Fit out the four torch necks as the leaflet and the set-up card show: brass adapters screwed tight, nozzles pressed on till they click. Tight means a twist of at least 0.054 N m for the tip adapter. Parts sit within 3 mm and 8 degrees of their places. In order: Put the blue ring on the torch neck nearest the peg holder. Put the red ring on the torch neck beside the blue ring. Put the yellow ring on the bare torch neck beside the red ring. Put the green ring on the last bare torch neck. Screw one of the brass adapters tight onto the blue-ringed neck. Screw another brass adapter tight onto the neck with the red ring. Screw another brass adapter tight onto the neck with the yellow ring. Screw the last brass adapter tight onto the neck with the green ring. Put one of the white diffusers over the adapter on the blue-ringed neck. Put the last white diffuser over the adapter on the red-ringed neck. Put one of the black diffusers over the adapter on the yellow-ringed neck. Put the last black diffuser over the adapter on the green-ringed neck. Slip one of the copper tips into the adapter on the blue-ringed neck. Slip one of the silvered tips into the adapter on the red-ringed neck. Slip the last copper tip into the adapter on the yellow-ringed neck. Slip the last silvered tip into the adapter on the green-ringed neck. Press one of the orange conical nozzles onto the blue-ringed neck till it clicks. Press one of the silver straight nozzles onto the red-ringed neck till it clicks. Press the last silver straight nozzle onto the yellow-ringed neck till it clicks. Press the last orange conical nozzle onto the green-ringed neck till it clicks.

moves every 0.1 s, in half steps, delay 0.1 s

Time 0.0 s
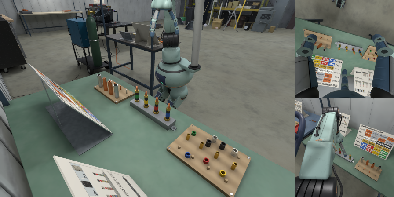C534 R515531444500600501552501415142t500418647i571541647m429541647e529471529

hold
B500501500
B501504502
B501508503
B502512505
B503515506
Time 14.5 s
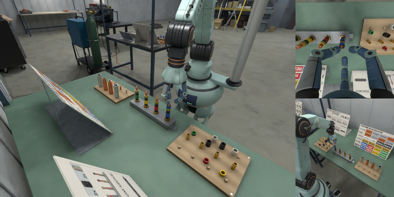C534 R526585378499600500526500403026t500479646i518510646m481510646e559477445

R553512409499508498500
R556524405500508500500
R555532408500508500500
R553538409497508500500
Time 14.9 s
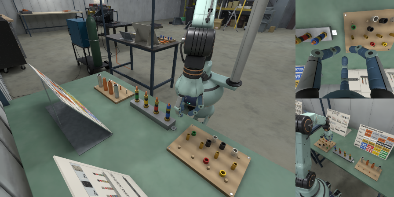C534 R538588358500600501520501402027t500479646i519511646m481510646e560482433

R552542410497508500500
R551548413499508498500
R548556418499508498500
R540560431497508500500
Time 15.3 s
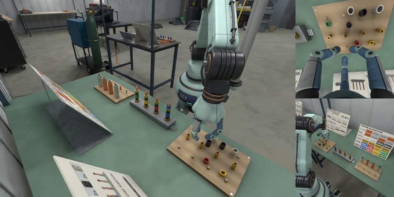C534 R549597339500600501514501401027t500479646i519511646m481510646e561493416

R528556449497506500500
R514544475
R503530493497502500500
R500516500
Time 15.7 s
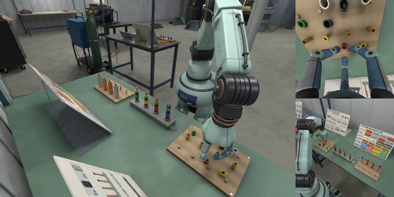C534 R554608330500600501510501401027t500479646i519511646m481510646e563503406

hold
R498502501
hold
hold
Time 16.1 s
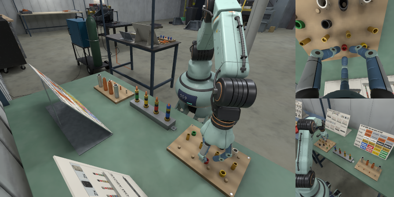C534 R554610330500600500510500400027t500479646i519511646m481510646e563504405

hold
R498510501
R498522501
R498528501
R498526501t500504500i496498500m504498500
